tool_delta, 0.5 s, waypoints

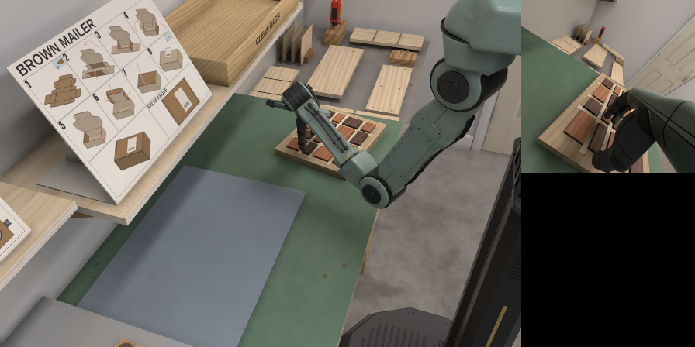R 130 979 1359, 0 100 1, 55 -1 84, 69, tips 19 12 149, 31 100 150, 8 100 150, -13 49 79. Base. Camera 1050, -2 64 77, 100 3 0

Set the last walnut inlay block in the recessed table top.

R505423476501500473499t500500500i500499500m500501500r500500500 B500500500
